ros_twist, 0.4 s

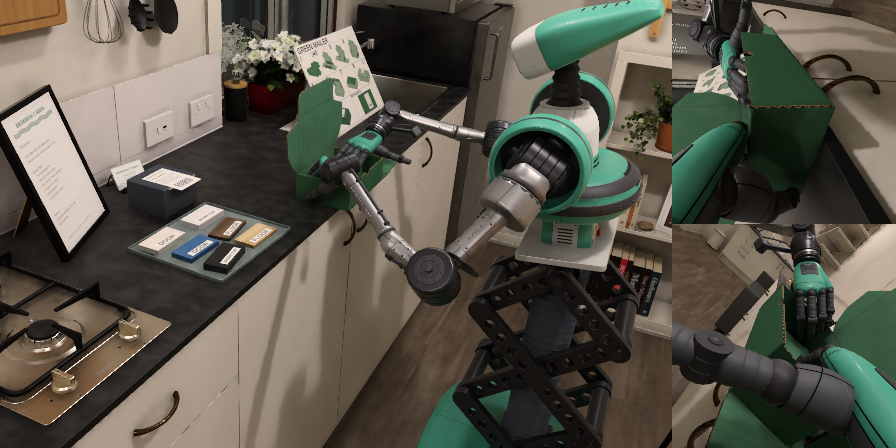R 549 -65 898, 11 37 -92, 4 93 38, 87, tips 122 1 32, 21 100 126, 7 106 125, -12 106 122, -36 114 95. L 575 148 928, 71 -5 -71, 0 100 -7, 21, tips 15 -39 125, 21 -75 125, 4 -76 125, -12 -75 122, -28 -77 110. Base. Camera -108 1498 1631, 37 -81 -46, -90 -44 6

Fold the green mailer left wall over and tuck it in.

right_twist: {linear: {x: -0.002, y: -0.003, z: 0.072}, angular: {x: 0.00, y: 0.01, z: 0.00}}
right_gripper: {position: 0.086}
right_thumb: {thumb_x: 0.000, thumb_y: 0.000, thumb_z: 0.000}
right_index: {index_x: 0.000, index_y: -0.003, index_z: 0.001}
right_middle: {middle_x: -0.003, middle_y: 0.008, middle_z: -0.003}
right_ring: {ring_x: 0.000, ring_y: 0.000, ring_z: 0.000}
right_little: {little_x: 0.000, little_y: 0.000, little_z: 0.000}
left_twist: {linear: {x: -0.009, y: -0.011, z: 0.000}, angular: {x: 0.04, y: 0.28, z: 0.07}}
left_gripper: {position: 0.052}
left_thumb: {thumb_x: 0.000, thumb_y: 0.024, thumb_z: -0.002}
left_index: {index_x: 0.000, index_y: -0.003, index_z: 0.000}
left_middle: {middle_x: 0.000, middle_y: -0.003, middle_z: 0.000}
left_ring: {ring_x: 0.000, ring_y: -0.006, ring_z: 0.000}
left_little: {little_x: 0.000, little_y: -0.005, little_z: 0.000}
cmd_vel: {linear: {x: 0.000, y: 0.000}, angular: {z: 0.000}}
